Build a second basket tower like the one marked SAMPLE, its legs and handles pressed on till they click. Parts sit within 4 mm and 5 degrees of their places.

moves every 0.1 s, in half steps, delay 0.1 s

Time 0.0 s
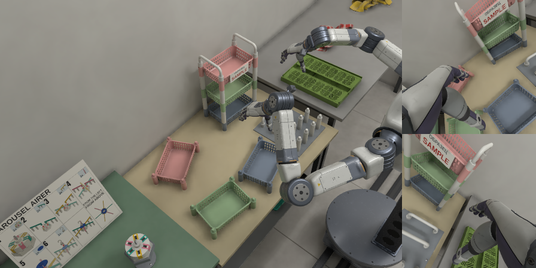C550 R578797602500600500426500567096t515488623i521606624m504606625r487607622l472604602e667780617 L528790510500600500574500433096t515512623i521394624m504394625r487393622l472396602e554790427

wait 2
Ri501500500r500489501l500498501
Ri502500500m501500500r500458494l502476507
Ri502500500m502500500r502437467l506446496
Rm502500500r503450448l507440468
Rl505462455
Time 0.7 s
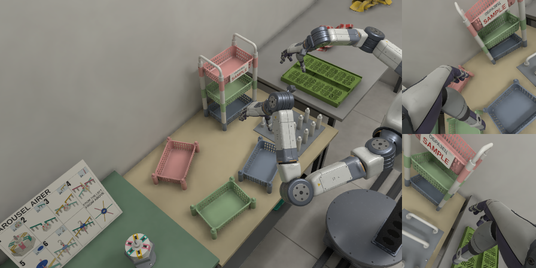C550 R578797602500600500426500567096t515488623i523605624m505606625r488561613l474576609e667780617 L528790510500600500574500433096t515512623i521394624m504394625r487393622l472396602e554790427

Rl501489465
Rl500500486
Rr500501495l500501494
B500504501
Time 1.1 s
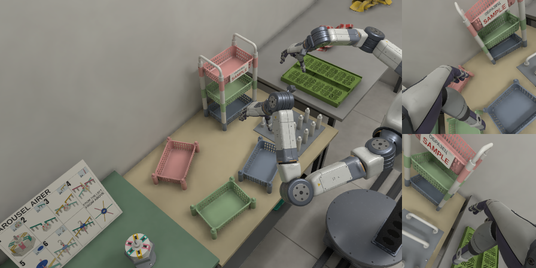C550 R578797602500600500426500567096t515488623i523606624m506606625r490539571l478538563e667780617 L528790510500600500574500433096t515512623i521394624m504394625r487393622l472396602e554790427

B500513504
B500526507
B501539510
B502551513
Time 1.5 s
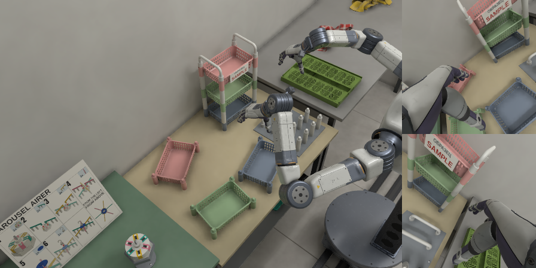C550 R574797598500600499425500566096t515488623i523606624m506606625r490540566l478539560e663780614 L526789506500600499575500434096t515512623i521394624m504394625r487393622l472396602e551790422

B502558516
B502563517
B503564517
B504564517
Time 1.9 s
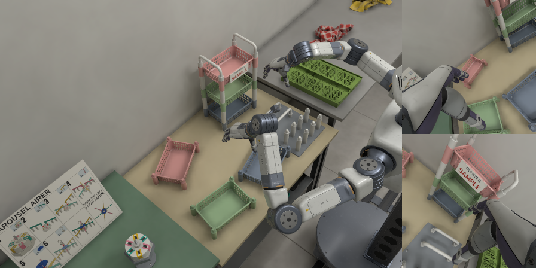C550 R553797575500600500422500563096t515488623i523606624m506606625r490540566l479539560e641780595 L508790481500600500578500437096t515512623i521394624m504394625r487393622l472396602e538790399

B505559516
B505551514
B504541511
B503529508
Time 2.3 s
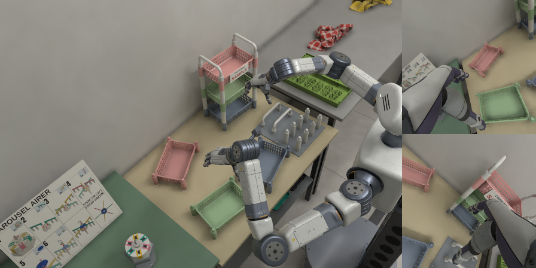C550 R530797551500600500419500559096t515488623i523606624m506606625r490540566l479539560e618780575 L490790454500600500581500441096t515512623i521394624m504394625r487393622l472396602e524790375

B502516504
hold
hold
hold
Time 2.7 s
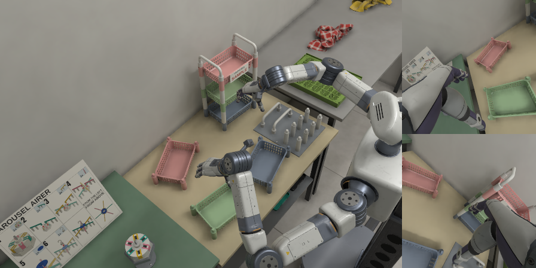C550 R523797543500600500418500558096t515488623i523606624m506606625r490540566l479539560e610780569 L484790446500600500582500442096t515512623i521394624m504394625r487393622l472396602e520790367

hold
hold
hold
hold
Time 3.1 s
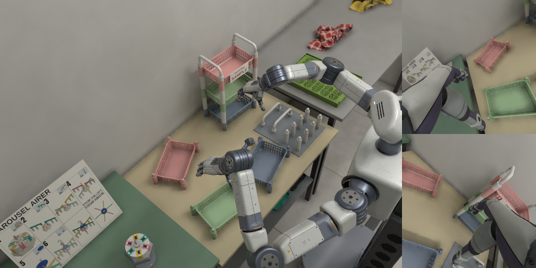C550 R524797544500600500418500558096t515488623i523606624m506606625r490540566l479539560e611780569 L485790447500600500582500442096t515512623i521394624m504394625r487393622l472396602e520790367

hold
hold
R499502494496500502500
R498506487490500503500
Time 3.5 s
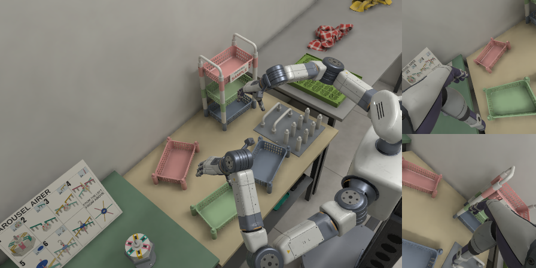C550 R524797544500600500418500558096t515488623i523606624m506606625r490540566l479539560e611780569 L485790447500600500582500442096t515512623i521394624m504394625r487393622l472396602e520790367

R496512478481498503500
R495516467475498504500e504512503
R496518455467498505500e507516505
R497518445456500506500e511522508
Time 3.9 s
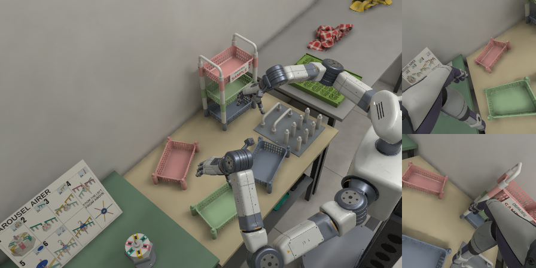C550 R523799539498599489418505557096t515488623i523606624m506606625r490540566l479539560e611782569 L485790447500600500582500442096t515512623i521394624m504394625r487393622l472396602e520790367

R497516436447500506500e507532505
R500512428438502506500e513538507
R504502422430506504500e515540508
R506490419422508501500e517544507
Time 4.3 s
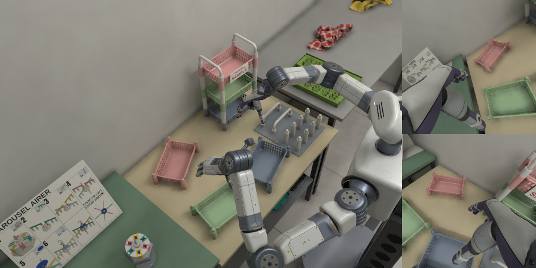C550 R522802525494589455418521553096t515488623i523606624m506606625r490540566l479539560e613788571 L485790447500600500582500442096t515512623i521394624m504394625r487393622l472396602e520790367

R510478417411510497500e519550506
R513460424405512494500e523552506
R517444436397514487500e525554505
R518430451392516480500e526558503
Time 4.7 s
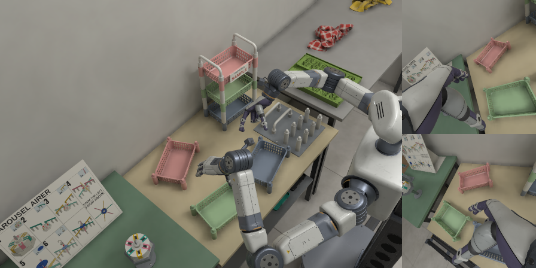C550 R524796507490549414421549537096t515488623i523606624m506606625r490540566l479539560e616797572 L485790447500600500582500442096t515512623i521394624m504394625r487393622l472396602e520790367

R519418470384518473500e533558504
R518408496377518465500e537560502
R515406526375514460500e540560500
R510410555370512455500e540560496
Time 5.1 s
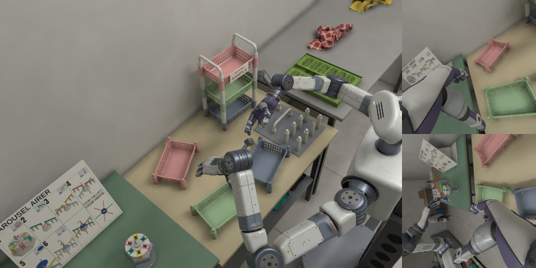C550 R527777500480476405435576495096t515488623i523606624m506606625r490540566l479539560e623808573 L485790447500600500582500442096t515512623i521394624m504394625r487393622l472396602e520790367

R505414582368510454500e543554496
R501416600372510459500e539542498
R496428612381512463500e534528501
R492448618386512463500e530522501
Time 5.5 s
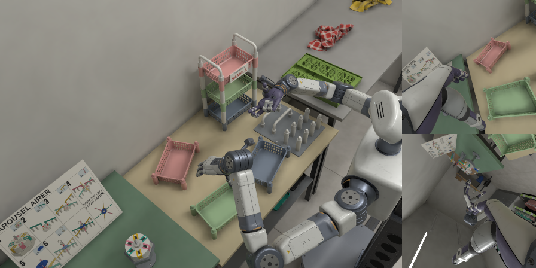C550 R528757517457420458455560433096t515488623i523606624m506606625r490540566l479539560e631818572 L485790447500600500582500442096t515512623i521394624m504394625r487393622l472396602e520790367

R491474625386512461500e530518503
R491502625388510460500
R493534615392508458500
R496560605393508455500e530514501
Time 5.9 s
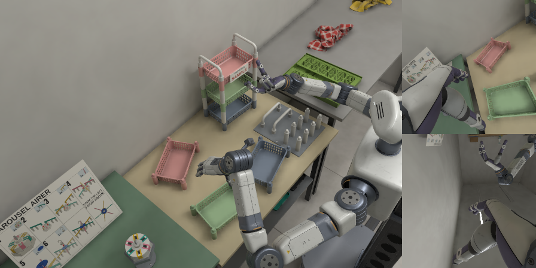C550 R525751544434429525458507409096t515488623i523606624m506606625r490540566l479539560e637821573 L485790447500600500582500442096t515512623i521394624m504394625r487393622l472396602e520790367

R500582589398508453500e529514499
R506600571402506451500
R513612549406506451500
R524620530412508450500
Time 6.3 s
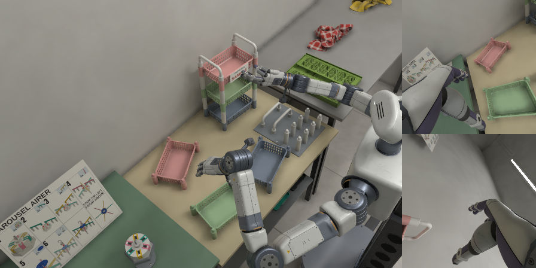C550 R525768564422487561448459425096t515488623i523606624m506606625r490540566l479539560e643824574 L485790447500600500582500442096t515512623i521394624m504394625r487393622l472396602e520790367

R533622513418508447500e524510499
R543620496424508446500
R552614483429508448500
R560604472437510449500
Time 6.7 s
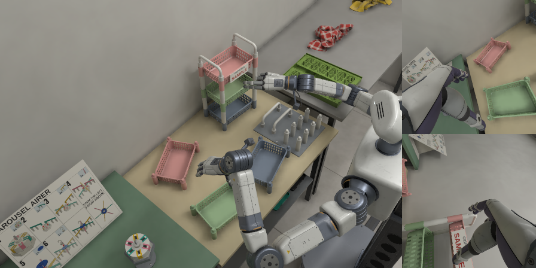C550 R531795567432549554427446457096t515488623i523606624m506606625r490540566l479539560e649825574 L485790447500600500582500442096t515512623i521394624m504394625r487393622l472396602e520790367

R566594467445508449500e518504500
R569582463451506451500e515504499
R569572463457506454500e515502499
R567560464465506457500e514500502
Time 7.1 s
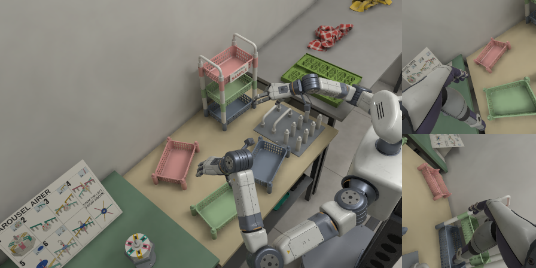C550 R545816560458586529409462480096t515488623i523606624m506606625r490540566l479539560e654826574 L485790447500600500582500442096t515512623i521394624m504394625r487393622l472396602e520790367

R565548465471504461500e512500501
R560538468475504463500e510500502
R552530474480504470500e509500500
R545524478483502475500e506500499
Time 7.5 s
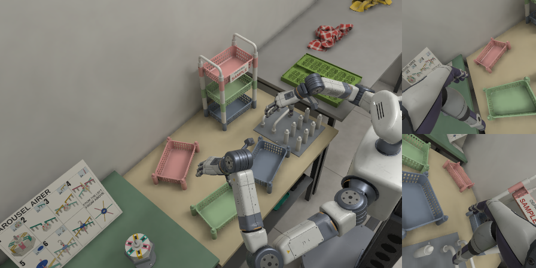C550 R559827552484598510402485490096t515488623i523606624m506606625r490540566l479539560e657827574 L485790447500600500582500442096t515512623i521394624m504394625r487393622l472396602e520790367

R534516483488500481500
R524510490493500486500
R513506496
R505502497498500496500
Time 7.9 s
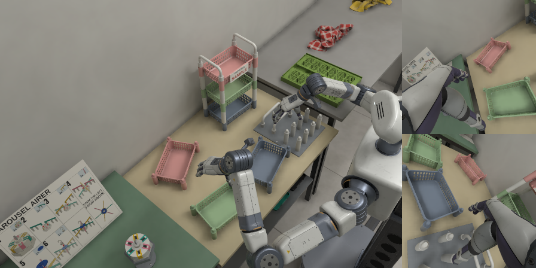C550 R568831548499600501400499491096t515488623i523606624m506606625r490540566l479539560e658826574 L485790447500600500582500442096t515512623i521394624m504394625r487393622l472396602e520790367

hold
hold
hold
R500526500t500511501i500485501m500488500 L502524490496504497500t500489501i500511501m500512500r500512500l500509504
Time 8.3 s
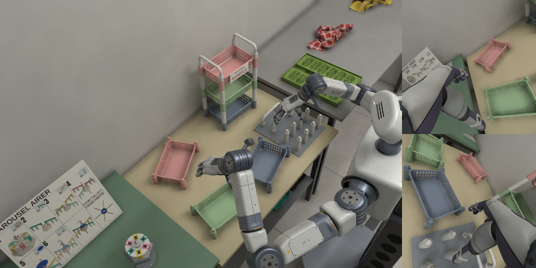C550 R568831548500600500400500491096t515488623i523606624m506606625r490540566l479539560e658826574 L485790447500600500582500442096t515512623i521394624m504394625r487393622l472396602e520790367

R500552500 L505550479492510493500
R500564500t500514501i500488500m500488500 L506576468487518487500t500487501i500513500m500512500r500511500l500507503
R500554500t500512500i501489500m500488500 L506586463483522484500t500488500i500511500m500512500r500512500l501508503
R500534500t500512500i501488500m500488500 L506590463482524482500t500488500i500512500m500512500r500512500l501514503
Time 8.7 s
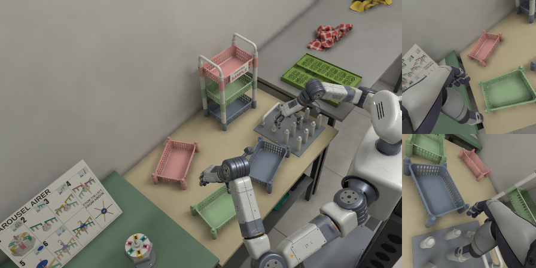C550 R568841548500600500400500491074t515502625i523590625m506593625r490540566l479539560e662829572 L486801442506600493576491436076t515499625i521409625m504407625r488406622l472405606e523792362

R500514500t500511500i500489500m500488500 L509588464482524482500t500489500i500512500m500512500r500512500
Rt500509500i500495500m500495500 L509588464482524482500t500489500i500510500m500511500r500511500l500507501
Rt500503500i500497500m500495500 L507588465480524483500t501486499m500504500r500506500l500504500
Rt500503500i500499500m500496500 L506592463480524483500t500499500m500504500r500504500l500504500
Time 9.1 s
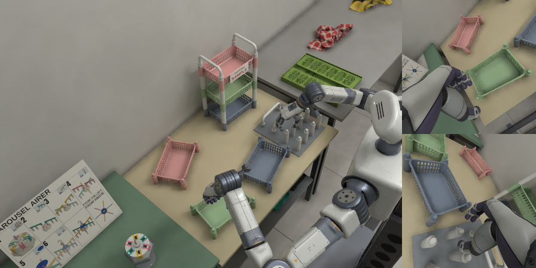C550 R568844548500600500400500491049t515515625i524578626m506580625r490540566l479539560e664831571 L488819434516596478562473426047t515484625i521423625m504423625r488422622l473418609e527794356

R500500500t500503500i500497500 L507594465483522484500t500496499i500504499m500503499
Rt501516498i499492499m500492498r500500497l501501498 L506582472488514490500t499502500i500501500m500502500
Rt500501500i500501500m501500500r500500499l500501500 L504562482493508495500i500499500
Ri500503500m500502500r500500501 L503534492
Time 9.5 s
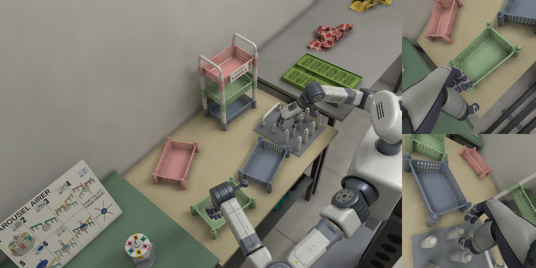C550 R568844548500600500400500491034t516523624i523572625m506573624r490540565l479539559e664831571 L490836427521592466549460423040t515480624i521426625m504425625r488424622l473422609e529796354

Rl500500501 Li500499500
Rr500500501
hold
L500500500
R500508500t500506500i500495500m500495500
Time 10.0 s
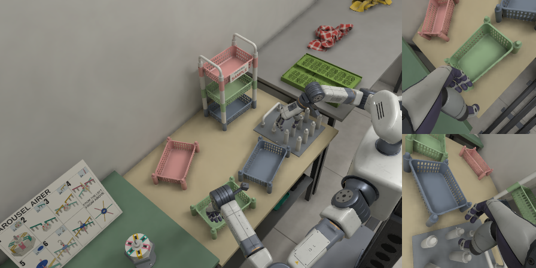C550 R568844548500600500400500491044t515517625i524577625m506577625r490540566l479539560e664831571 L490839426521591465548459422042t515481624i521425625m504425625r488424622l473422609e530797353

R497524499
R496544500i500495500m500495500
R497556499t500505500i500495500m500495500
R500558500t500504500i500495500m500495500
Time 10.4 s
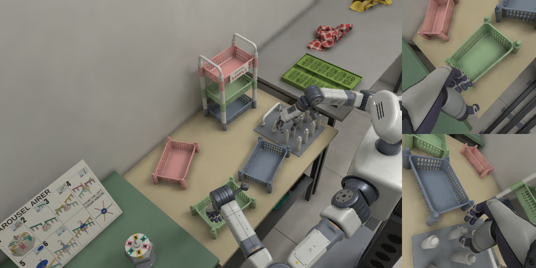C550 R568850548500600500400500491033t515523625i524571625m506572625r490540566l479539560e665832570 L490839426521591465548459422042t515481624i521425625m504425625r488424622l473422609e530796353

R500550500t500504500i500495500m500495500
R500538500t500505500i500495500m500495500
R500522500t500505500i500495500m500495500
R500510500t500505500i500495500m500495500
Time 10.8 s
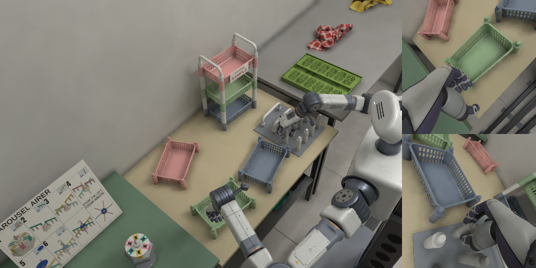C550 R568859547500600500400500491021t515529625i524565625m506565625r490540566l479539560e668835568 L490839426521591465548459422042t515481624i521425625m504425625r488424622l473422609e530796353

Rt499500500i500495500m500495500
R500502500t500499500i500495500m500501500
Ri500494500
Rt500503500i500498500m500499500
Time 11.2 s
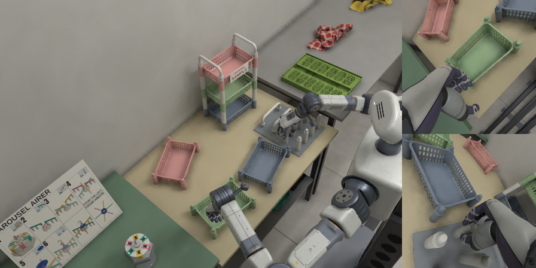C550 R568860547500600500400500491018t515528625i524559626m506563625r490540566l479539560e668836567 L490839426521591465548459422042t515481624i521425625m504425625r488424622l473422609e530796353

Rt500508498i499498499m500496499r500500499l500500499
R500498500t501512497i499498498m500494498r500500497l500500497
R500494500i499496498l501500497
R498482501t501511497i499495498m500494498r500500497
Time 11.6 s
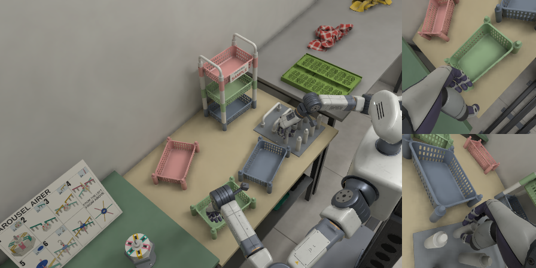C550 R568860547500600500400500491015t515530625i524559625m506562625r490540564l478539558e668836567 L490839426521591465548459422042t515481624i521425625m504425625r488424622l473422609e530797353

R497464499r500500497l501501498
R487444488r500500497l500500498
R468430471r500500497l500500498
R449426456r500500497l500500498
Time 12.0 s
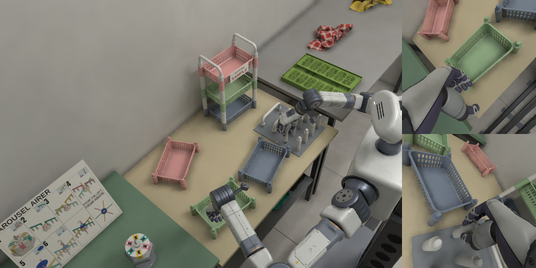C550 R566851546500600500400500491015t515530624i524559625m506562626r490540561l479540555e665834569 L490839426521591465548459422042t515481624i521425625m504425625r488424622l473422609e530797353

R436432447
R430444441r500501497l500501498
R425458435
R421472432
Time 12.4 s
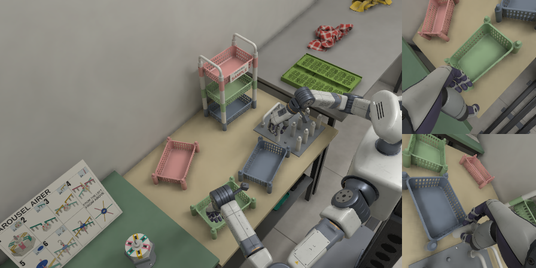C550 R553839535500600500400500491015t515530624i524559625m506562626r490541558l479541553e644833568 L490839426521591465548459422042t515481624i521425625m504425625r488424622l473422609e530797353

R418486429r499501499l500501499
R416494430
R418498429t501511497r499501499l500501499
R418498429t501512496i499494498m500493497r500502499
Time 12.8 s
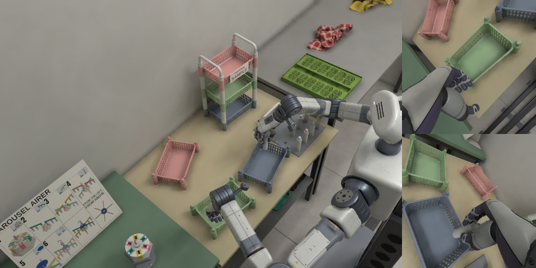C550 R537836521501600500400501491015t515530624i524559625m506562626r490542556l478542552e623831561 L490839426521591465548459422042t515481624i521425625m504425625r488424622l473422609e530797353

R418498429t501514496i499493498m500492497
R418498429
R418498429
R426502436
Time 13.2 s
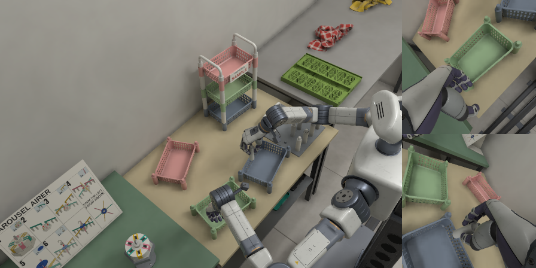C550 R520836507501600500400501491014t515531624i524558625m507562625r490543556l478542551e606828550 L490839426521591465548459422042t515481624i521425625m504425625r488424622l473422609e530797353

R439506450
R459506467
R481504485
Rt501510497i499496498m499494497
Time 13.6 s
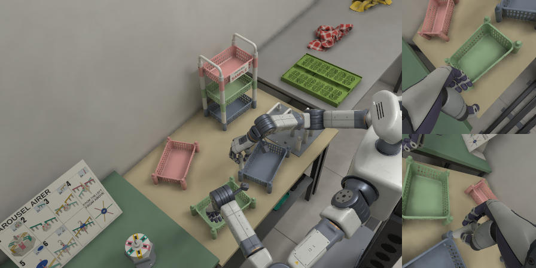C550 R509836497501600500400501491014t515530624i524558625m507562625r490543556l478542551e596825540 L490839426521591465548459422042t515481624i521425625m504425625r488424622l473422609e530797353

hold
Ri499496499
R500502500
R499512498
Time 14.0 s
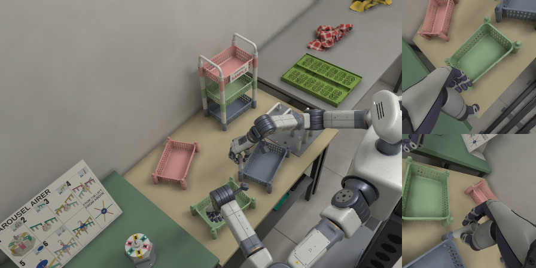C550 R509837497500600500400500491015t516530624i524558625m506562625r490543556l478542551e596825539 L490839426521591465548459422042t515481624i521425625m504425625r488424622l473422609e530797353

R499524498
R499528498
R500524500
R500518500
